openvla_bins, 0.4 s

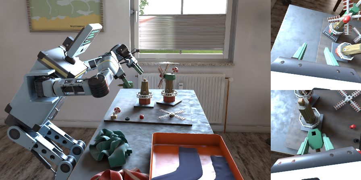R -50 -33 1722, 53 78 33, 24 24 -94, 43. L 41 -132 1961, 66 75 11, -14 26 -96, 60. Base. Camera 573, -1 -97 -26

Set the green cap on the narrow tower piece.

151 88 147 128 182 141 64 128 127 130 127 128 131 140 128 128 128
